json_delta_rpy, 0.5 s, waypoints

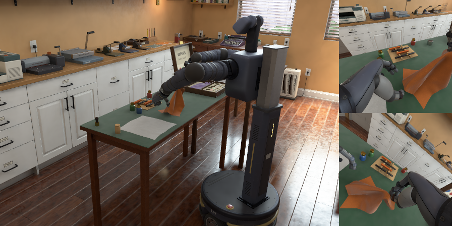R 423 227 940, -2 6 -100, 94 35 0, 0, tips 14 37 124, 24 47 125, 5 49 124, -10 43 56, -22 42 51. L 363 400 864, 18 -52 -83, -95 -30 -2, 55, tips 15 -12 124, 24 -82 125, 6 -82 125, -10 -40 66, -22 -39 59. Base. Camera -1050 1497 1510, 72 -59 -37, -62 -78 3

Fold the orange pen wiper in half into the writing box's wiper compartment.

{"right": {"position": {"x": 0.0, "y": -0.1, "z": 0.1}, "rotation": {"roll": -0.5, "pitch": 0.1, "yaw": 0.5}, "thumb": {"thumb_x": 4.8, "thumb_y": 27.8, "thumb_z": -12.3}, "index": {"index_x": -5.6, "index_y": -14.1, "index_z": -7.0}, "middle": {"middle_x": -0.7, "middle_y": -10.5, "middle_z": -5.8}, "ring": {"ring_x": -0.1, "ring_y": 0.3, "ring_z": -0.2}, "little": {"little_x": 0.4, "little_y": 0.0, "little_z": 0.0}}, "left": {"position": {"x": -8.7, "y": -16.3, "z": -13.8}, "rotation": {"roll": -6.1, "pitch": -4.8, "yaw": 11.3}, "thumb": {"thumb_x": 0.1, "thumb_y": 0.2, "thumb_z": 0.0}, "index": {"index_x": 0.0, "index_y": 0.2, "index_z": 0.0}, "middle": {"middle_x": 0.0, "middle_y": 0.2, "middle_z": 0.0}, "ring": {"ring_x": 0.0, "ring_y": 0.0, "ring_z": -0.4}, "little": {"little_x": 0.1, "little_y": 0.0, "little_z": 0.0}}, "base": {"forward": -0.1, "left": 0.0, "turn_left": -0.1}}
